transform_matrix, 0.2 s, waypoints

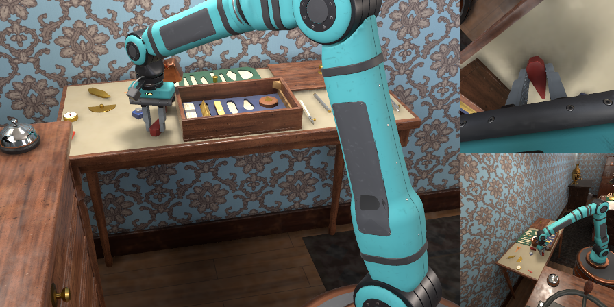R 738 230 20, 0 0 -100, 62 78 0, 27. Camera -411 651 688, 74 -42 -53, -50 -87 -2
matrix: -0.783 0.622 -0.003 0.738 0.622 0.783 -0.001 0.230 0.002 -0.003 -1.000 0.020; gripper: 0.027

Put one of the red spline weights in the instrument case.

matrix: -0.783 0.622 -0.002 0.739 0.622 0.783 -0.001 0.229 0.001 -0.002 -1.000 0.048; gripper: 0.017
